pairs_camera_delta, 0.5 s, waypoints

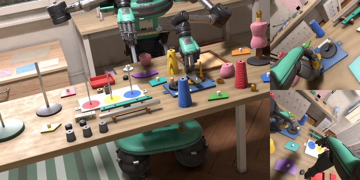R -10 -231 1604, 14 90 41, 10 40 -91, 96, tips 15 -12 123, 21 106 124, 4 106 125, -13 107 122, -28 104 102. L 228 -93 1565, 13 90 42, -20 -39 90, 22, tips 15 -29 124, 24 -66 125, 6 -65 125, -10 -43 56, -22 -42 51. Camera 671, -14 -90 -42

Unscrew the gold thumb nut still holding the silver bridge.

R: position x=+0 y=+0 z=+0 | L: position x=-1 y=+0 z=-1 rotation rx=-7.1 ry=-45.8 rz=-21.8 grip=-15 thumb thumb_x=+3 thumb_y=-17 thumb_z=-5 index index_x=-1 index_y=+10 index_z=-3 middle middle_x=+0 middle_y=+7 middle_z=-2 ring ring_x=+0 ring_y=+0 ring_z=+0 little little_x=+0 little_y=+0 little_z=+0
